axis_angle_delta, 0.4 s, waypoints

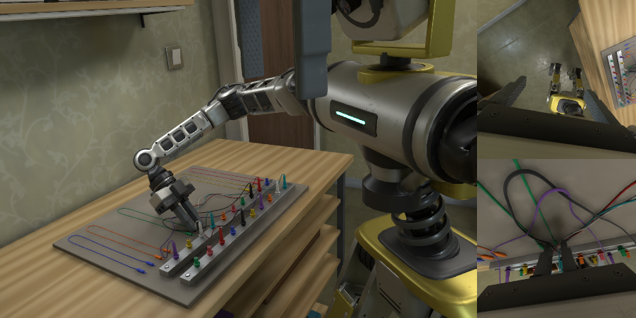R 321 -374 828, -42 52 -74, -77 -64 0, 17. L 295 173 1268, 0 0 -100, 0 -100 0, 110. Base. Camera 411 460 1312, -24 -90 -36, -95 29 -10

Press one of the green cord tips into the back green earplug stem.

right position: 0.0 0.0 -0.1; gripper: 0.0
left position: 0.0 0.0 0.0
